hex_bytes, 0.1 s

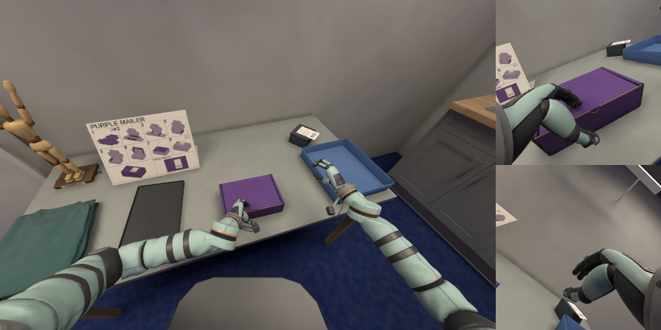R 260 492 417, -37 58 73, -14 -81 57, 26, tips 13 20 105, 18 58 105, 4 59 105. L 3 598 292, 46 86 19, 24 9 -97, 58, tips 13 -3 105, 18 -72 105, 4 -76 105. Base. Head 0 45. Camera 684, 0 74 67, 100 0 0

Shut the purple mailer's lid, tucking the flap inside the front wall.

800800800800800800ADC80080080080080080080080080082F7E57AA8008008004AB800800800800800800800800800800800800800800
